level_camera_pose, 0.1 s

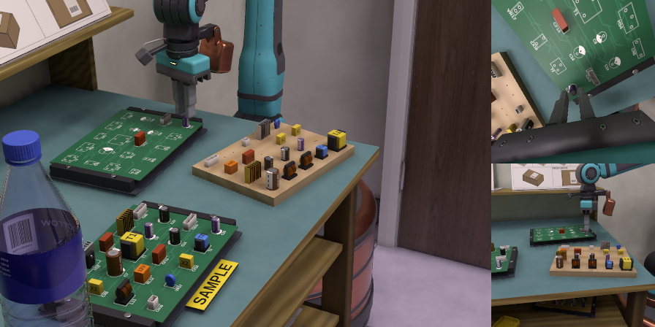R -133 674 1524, 0 100 0, -73 1 68, 19. Camera 1582, -1 46 89, 100 2 0
R467669631500600500427501568019

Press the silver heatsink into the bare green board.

R471664630500600500426500567019
